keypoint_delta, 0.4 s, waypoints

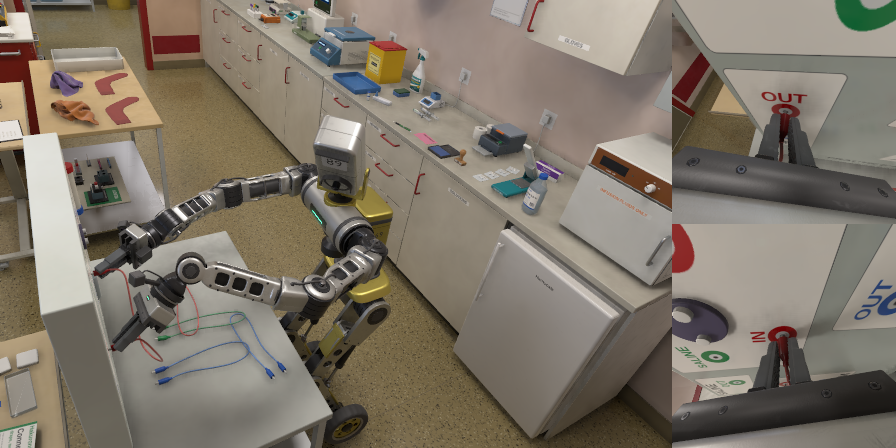R -470 812 838, -52 12 -84, -13 97 22, 12. L -357 824 642, -60 59 -53, -48 26 84, 12. Base. Camera 1168, 7 59 81, 99 -11 0

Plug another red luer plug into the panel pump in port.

R483505492494512506497488501 L485507492501492489490497509 B500500500
